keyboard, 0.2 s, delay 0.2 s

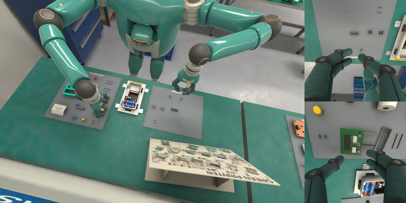R -205 713 321, 3 99 14, 7 -14 99, 48, tips 0 -33 146, 12 32 146, -12 32 147. L 188 593 373, 0 100 0, -98 0 20, 12, tips 0 15 146, 12 -14 147, -12 -14 147. Base. Camera 761, 7 89 46, 100 -8 0

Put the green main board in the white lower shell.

R> a1 e1
